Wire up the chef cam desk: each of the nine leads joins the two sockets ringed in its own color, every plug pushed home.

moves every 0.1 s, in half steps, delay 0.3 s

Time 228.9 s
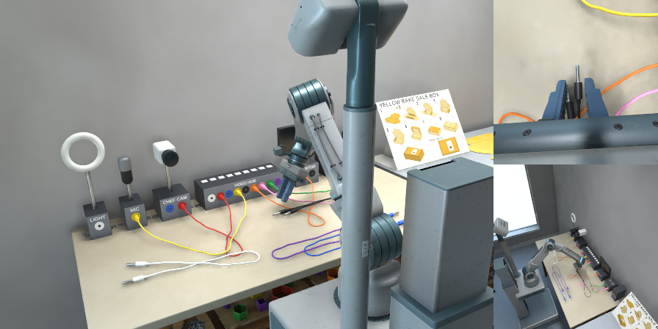C521 R519664585458588479456500590022e537562525

R492530497e487514508
R496522501
R500514500
R508506503
R515502506
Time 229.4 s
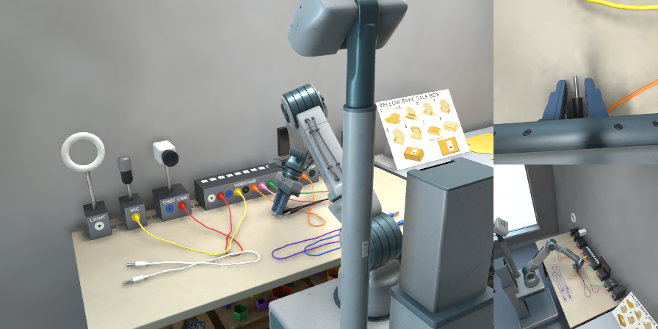C521 R515673584458589481459501591022e534566527

R519502507
R521502509
R521502509
R522502511
R520502509
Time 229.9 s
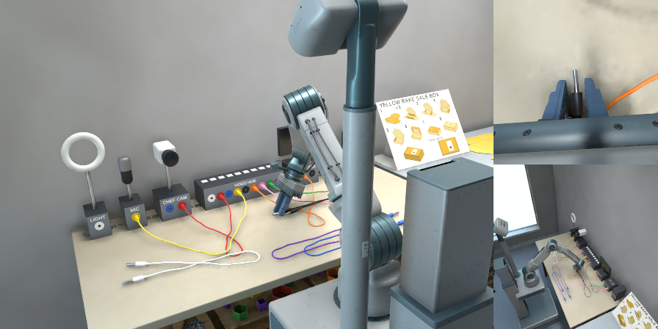C521 R518674585457588480459501591022e535567529

R520502509
R515502506
hold
hold
hold
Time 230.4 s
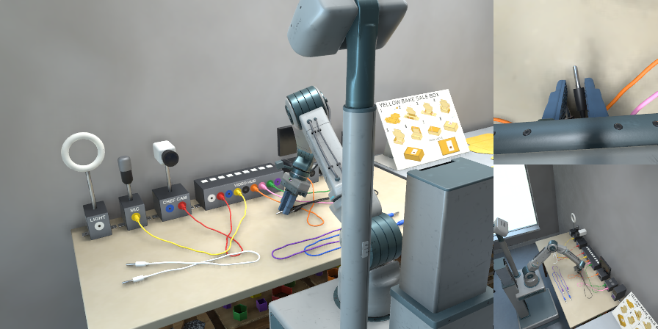C521 R522674587457588481460501591022e537568530

hold
R508502503
R513502506
R517502508
R517502508
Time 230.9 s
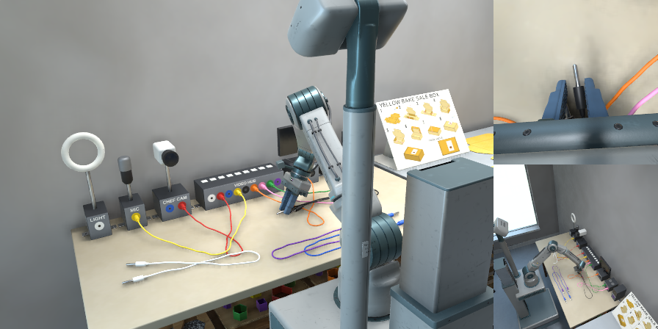C521 R523674588457588481460501592022e537568530

R517502508
R517502508
hold
hold
hold
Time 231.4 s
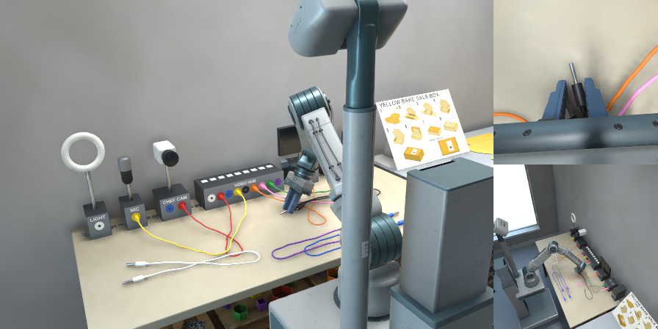C521 R526674589457588480460501591022e539568532

hold
hold
R504502499500500500478
hold
hold
hold
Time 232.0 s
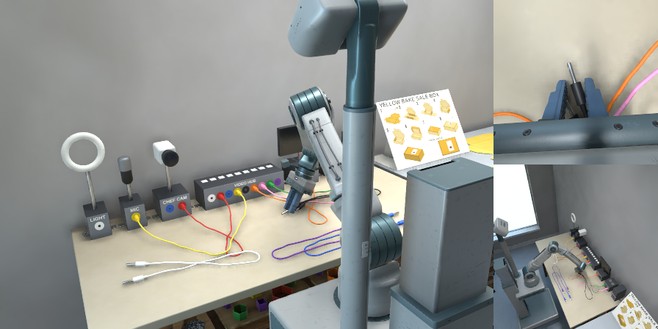C521 R527674589457588481460501591022e539568532

hold
hold
hold
hold
R500502500502500500510
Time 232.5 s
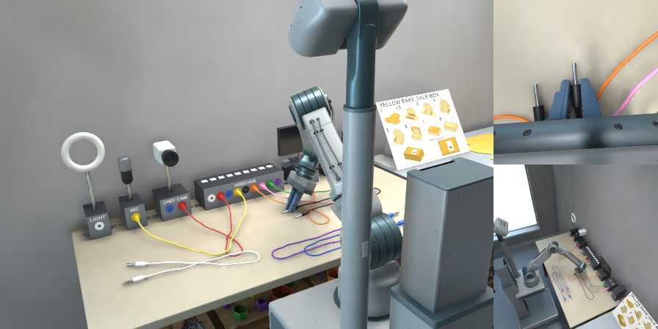C521 R527674589457588481460501591012e540568532

R500502500502500500507
R500502500
R503500504
R509500505
R515498506e499506504
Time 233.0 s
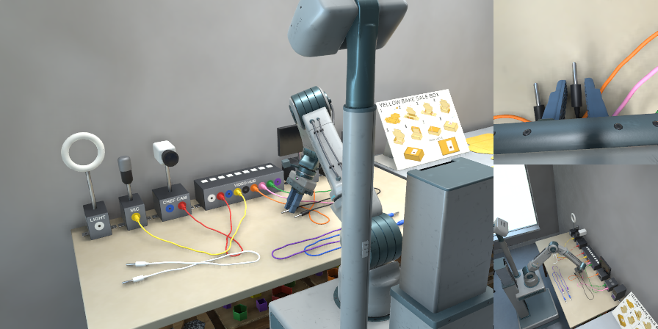C521 R528674589457588481460500592019e540568532

R517498508
R511498507
hold
hold
hold
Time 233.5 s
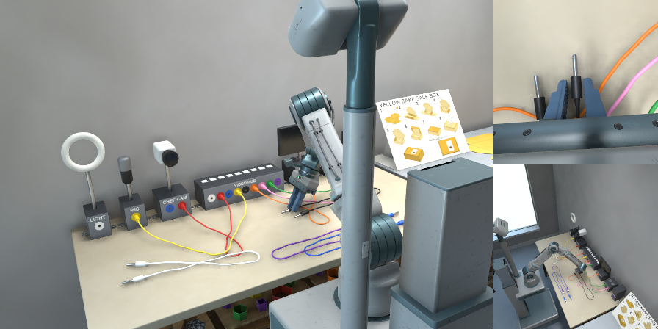C521 R531673591457588481460500591019e540569533

R500500500500500500481
hold
hold
hold
hold
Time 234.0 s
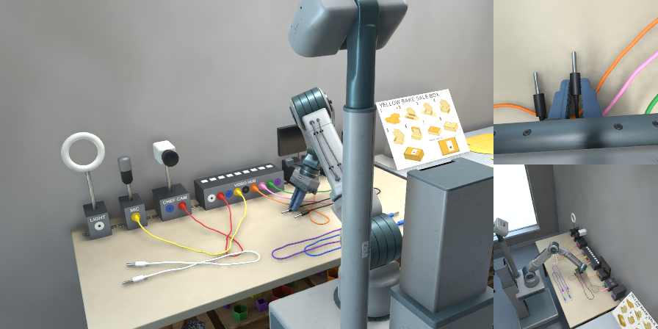C521 R531673591457588481460500591013e540569533

hold
R500486500
R498470500
R494452501500510500500
R486442502498522500500
R478444501498536502500
R472454502499548504500
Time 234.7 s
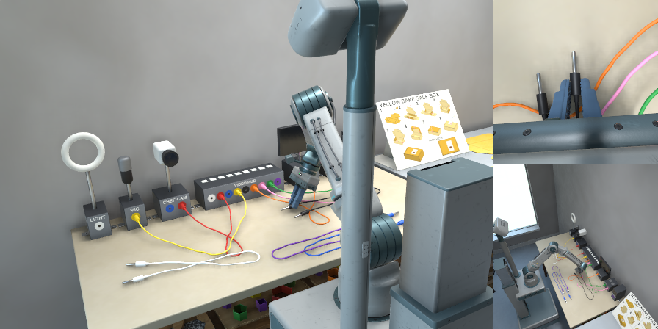C521 R530668591457588482462500593013e541566530

R468462505499554504500e489464453
R464466505501556504500e485466452
R458472506501556504500e485468450
R458476504501554504500e487472449
R456486506501554504500e485478452
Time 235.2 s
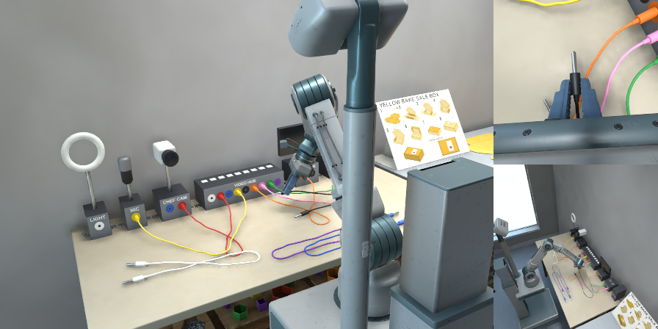C521 R523656592451587502504500600013e539557518

R452494507503556504500e480484456
R452504507503556504500
R454512506503554504500
R457522508503554504500
R459526510502554502500
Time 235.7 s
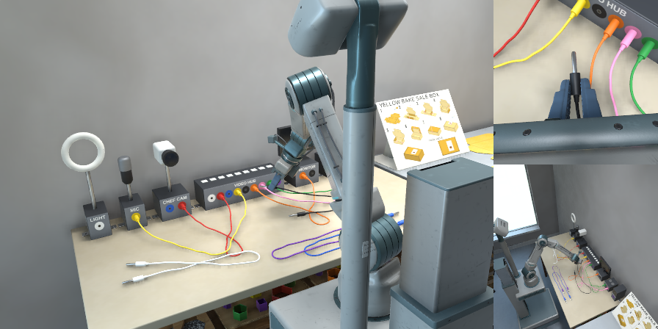C521 R510653594457585529556500583013e534551506

R465526511502550502500
R470524516502544502500
R473526524502534502500
R476528528502522502500e451532511
R483522525e467526513
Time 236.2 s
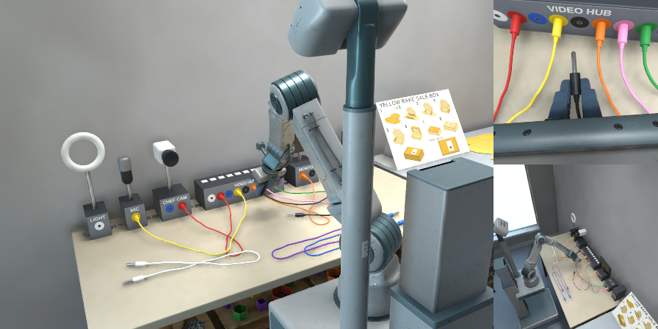C521 R501659597471584546585500553012e524554502

R490514516e486516512
R497506508500500500500e495508507
Re498502502
hold
hold
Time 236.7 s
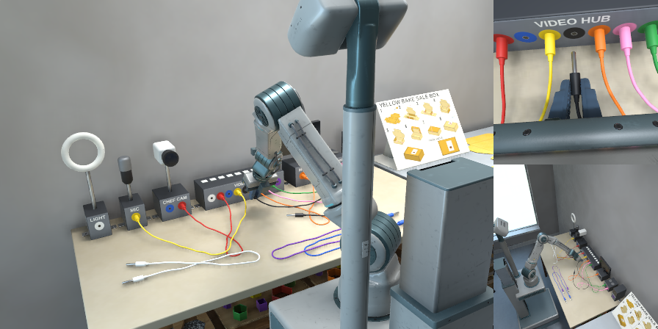C521 R497664602476583550590500544012e516559505

R499500506500502500500
R496500513
R494500517
R495500519
R494500517
R494500513
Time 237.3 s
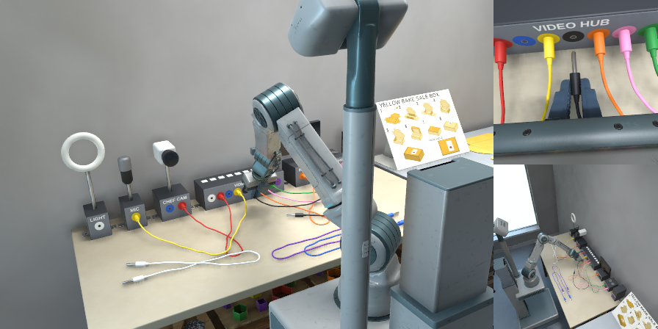C521 R496664604476583550590500543012e515561506

R495500511
R496500513
R494500515
R492498517
R491498520
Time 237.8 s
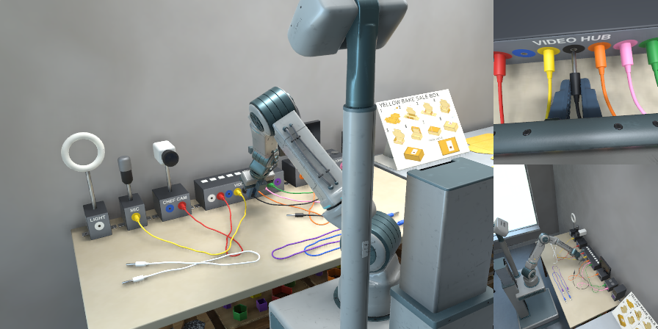C521 R495664608476583550590500543012e513563508

R489500522
R487498524
R488498526502500500500
R486498528
R484500533
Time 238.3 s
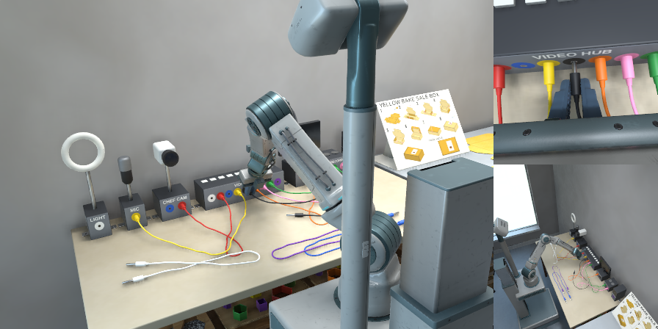C521 R493664612476584550590500543012e511567510

R486500528
R487498524
hold
R489498522
R494498513
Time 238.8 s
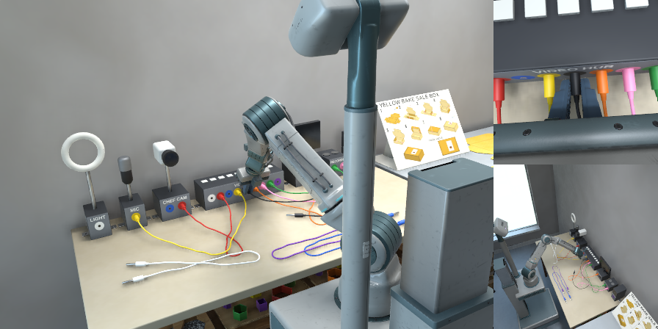C521 R492664615477584549590500543013e509570511

R497498505
R498498502
hold
hold
R497498505502500502510
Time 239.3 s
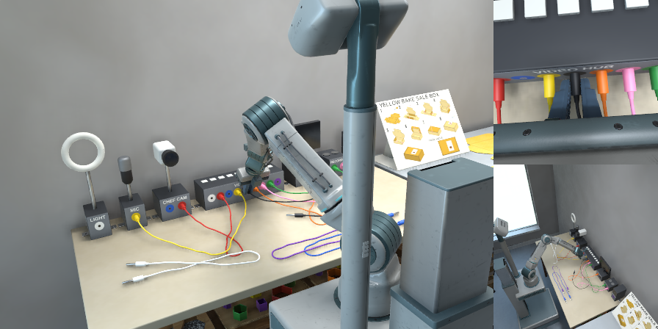C521 R492665615477584549590500543012e509569511

hold
hold
hold
R502496498
R505488493
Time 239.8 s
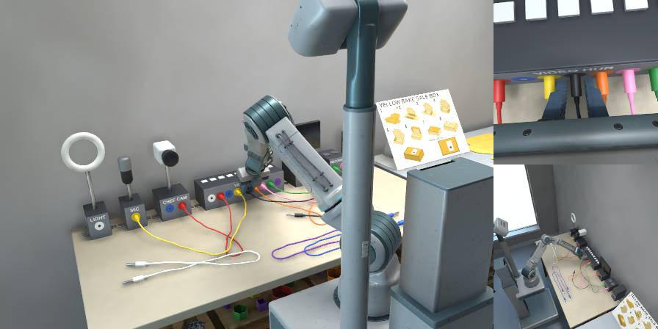C521 R491664615476583550590500543022e510569511

R508476485
R518460473500498500500e512470470
R533450463500492500500
R554450454498474498500
R573458447498458498500
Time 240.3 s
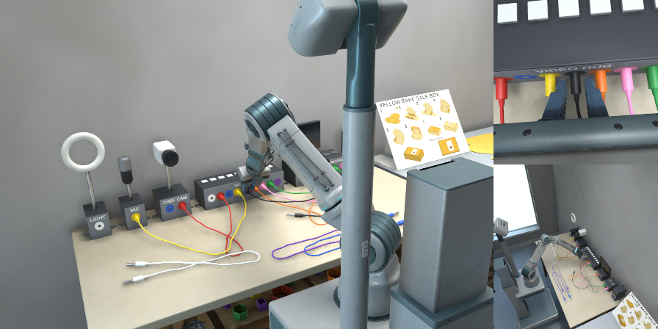C521 R493660612476583550590500543022e512565508

R585472445498450498500
R587484443498446498500e581464499
R585494443495444497500
R585498443495444497500
R589498443497446496500
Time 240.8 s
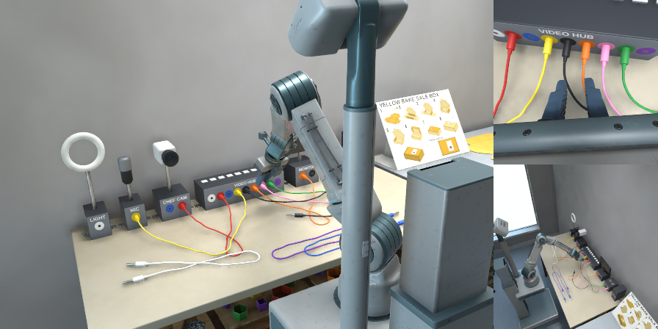C521 R509650600463584540573500569022e533551504

R587498443497446496500
R581500446497450496500
R572502453497456496500
R551514462498470498500
R529526474500482498500
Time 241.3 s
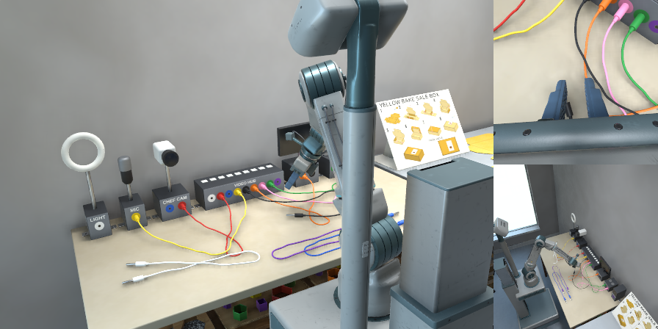C521 R534649584451586514527500596022e546547506

R510526486500490498500
R499518496e490508512
R496510501
hold
hold
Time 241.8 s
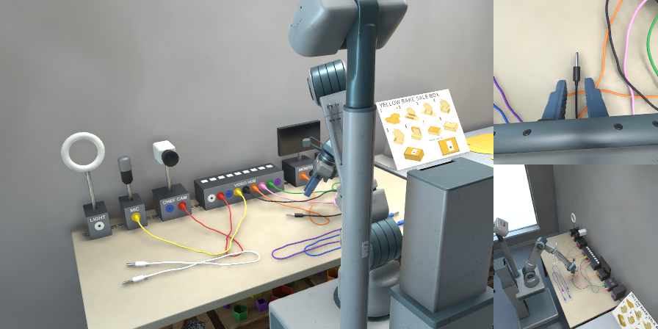C521 R541653578450586505510500599022e548549509

hold
R498508500
R496518501500502500500
R490534501500506498500
R486544502499510496500
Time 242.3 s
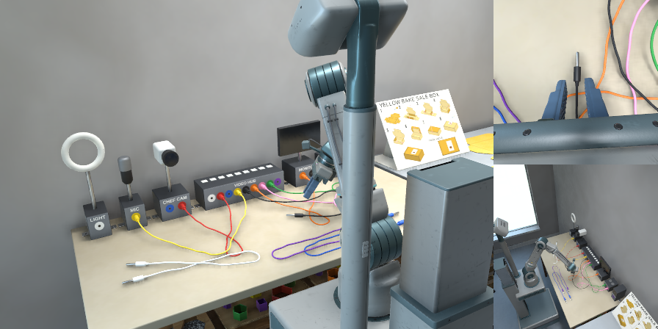C521 R541655578450587505510500599022e547549510

R484554502499512496500
R484558502499512496500
R488552502500508498500
R488542502
R494528501
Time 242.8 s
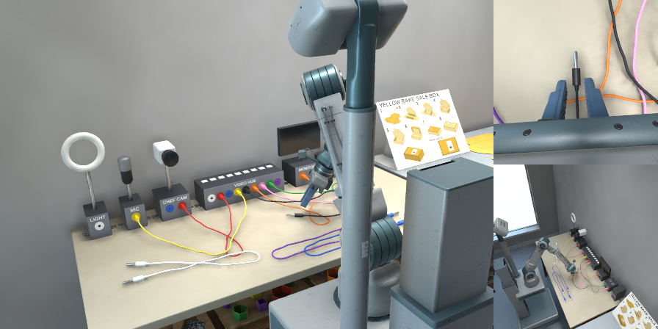C521 R537667578453588509519500598022e544553515

R496518501
R498508500
hold
hold
R500502500500500500477
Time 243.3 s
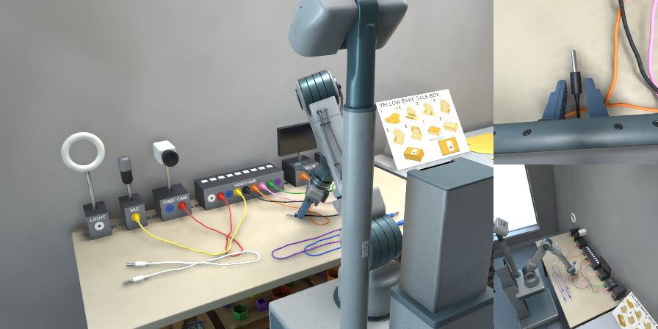C521 R535674578453588509520500598023e543556519

hold
hold
hold
hold
hold
R498488502e493496491
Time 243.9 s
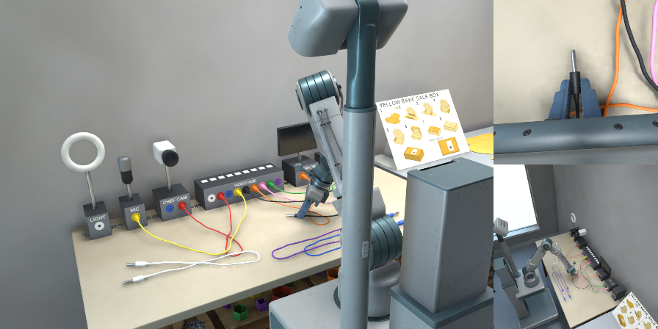C521 R535674578453588509520501598013e543556519

R501472504
R503448508502504500500
R512432516500510500500
R525420537500524500500
R539420559500540502500
R552436579500548502500
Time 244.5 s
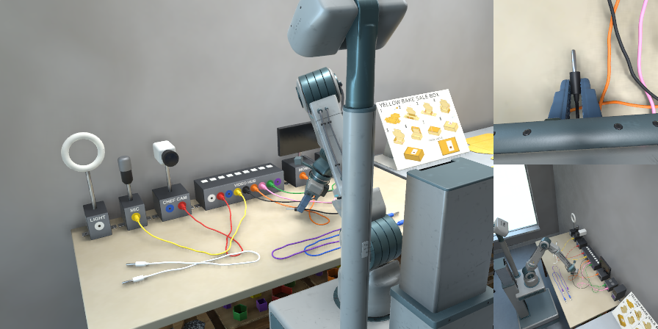C521 R537662581454588512525500597012e543552513

R562458592500550502500e495514523
R565482602502552502500e490528542
R567496602502552502500e491534552
R567514600502552502500e492542560
R562530598504552501500e491550564
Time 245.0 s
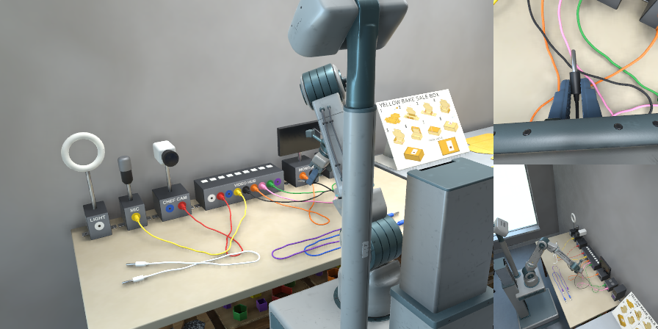C521 R552650604463587531565500576012e544553514

R549544588504546501500e488554560
R533548574502536500500
R512546559502522500500
R497538547502510500500
R492526529
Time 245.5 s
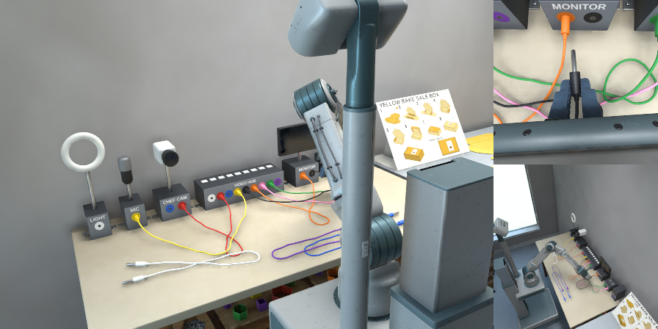C521 R565659627477587544589501545012e542566530

R492514517
R497506507
hold
hold
hold
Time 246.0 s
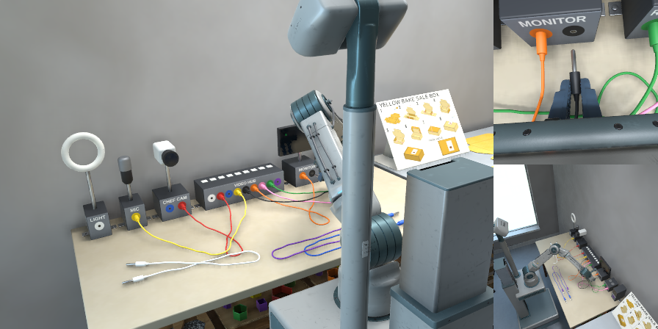C521 R563664633478586546590500543012e541572536

R499500506500502500500
R496500515
R493502519
R493502519
R492500515500502500500
R494498513
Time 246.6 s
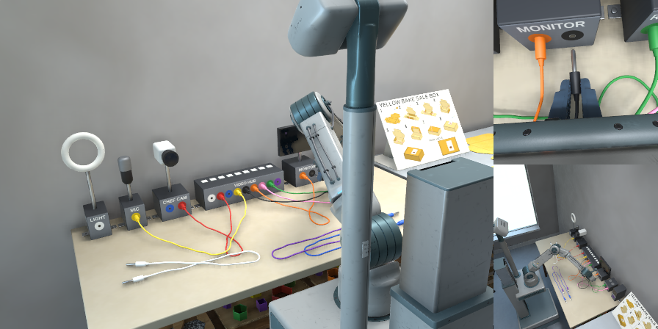C521 R562665636479586546591500542012e541574537

R495498511500500500500
R495500511
R494500513
R490500516
R491498520
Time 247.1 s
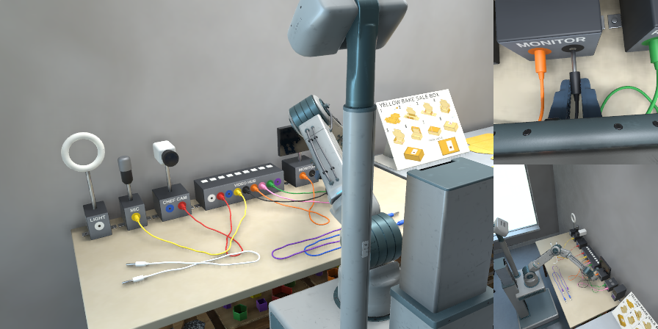C521 R561664639479586546591500542012e540576539

R489500522
R487500524
R488500526
R488500528e494522513
R486500530
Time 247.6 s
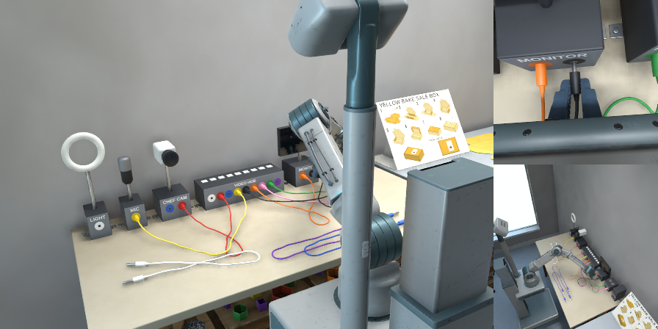C521 R559664643479587545591500542012e540580541

R488500526
R489500524
hold
R491498521
R494498513
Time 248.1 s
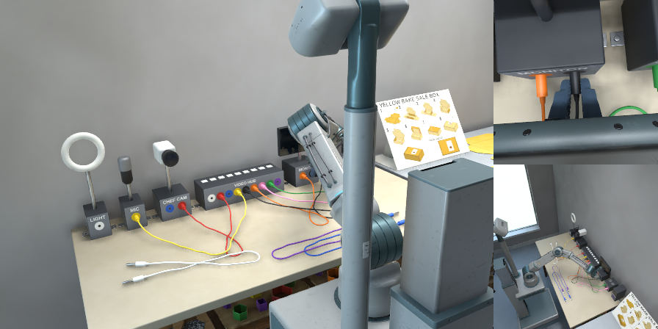C521 R558664645479588543591501542013e539583544

R497500505
R498500502
hold
hold
R496498503502500502510
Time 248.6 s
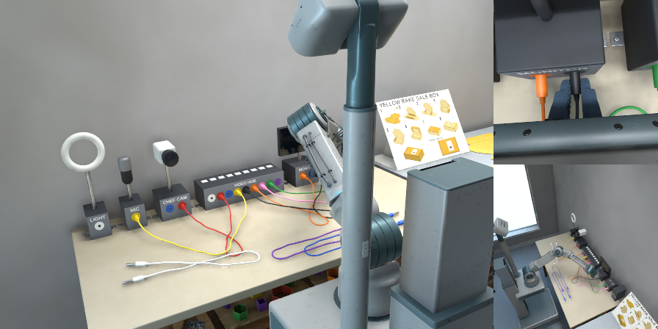C521 R558665645479587545591500542012e539582543

hold
hold
hold
R500498500
R503488495
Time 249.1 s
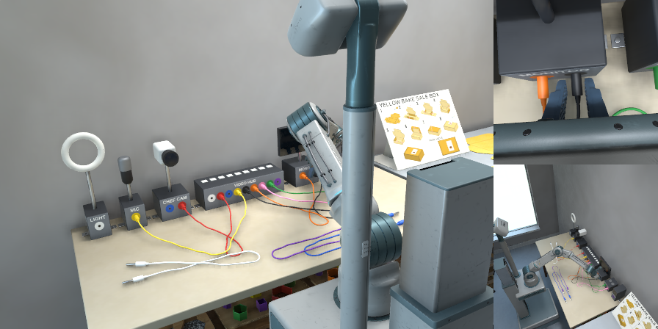C521 R557664646479586546591500542022e539582543

R506474485
R511460466500502500500
R517454447500506500500
R522454424498520498500e477436437
R525460404496536499500e460434421
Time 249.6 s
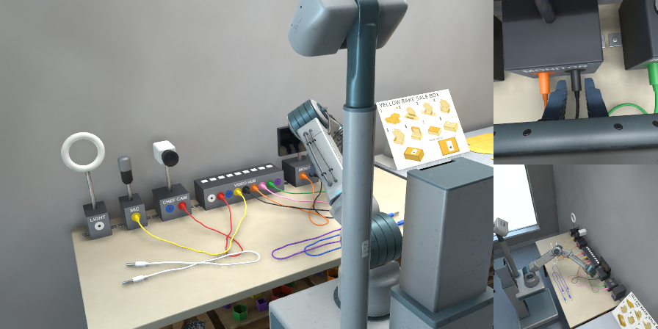C521 R559660642479586546591500541022e539577539

R523472394496548499500e453440414
R525482393496554499500e454450416
R525490393496556501500e450462420
R523494394496556501500
R523496394494556501500
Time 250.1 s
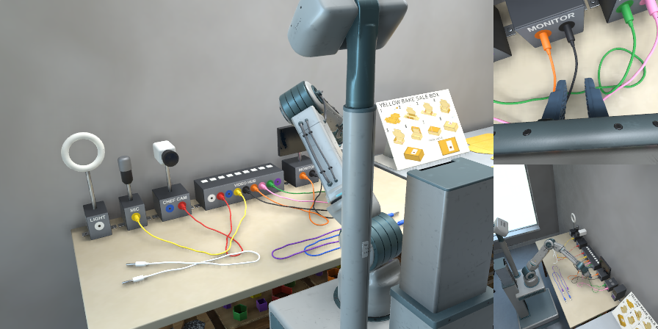C521 R565651618495587548600500510022e531561519

R525500393494556501500e436502434
R525500393496558501500
R523500394496558501500
R523498394496556501500e422536450
R525498393496556501500e421544457
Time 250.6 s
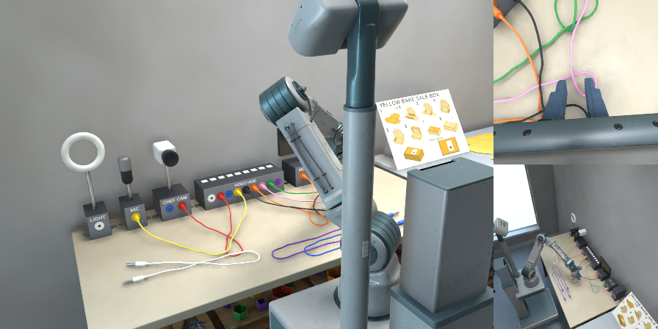C521 R572650587520589541589501455022e516558501

R523498392496556503500e426550462
R523496394496556503500
R524496400496550503500
R524500410496542503500
R522510430498528500500
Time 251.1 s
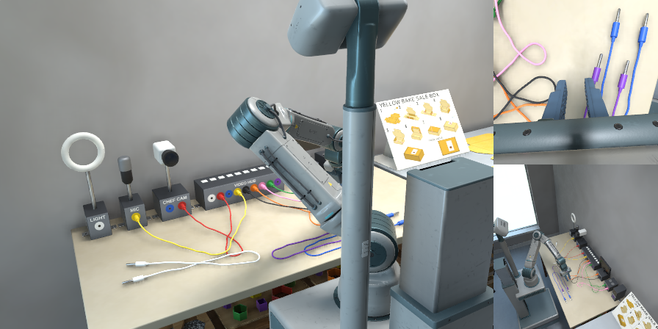C521 R578649561533591526561501421022e498568489

R520522453498516500500
R515524478
R511518494
R504508501
hold
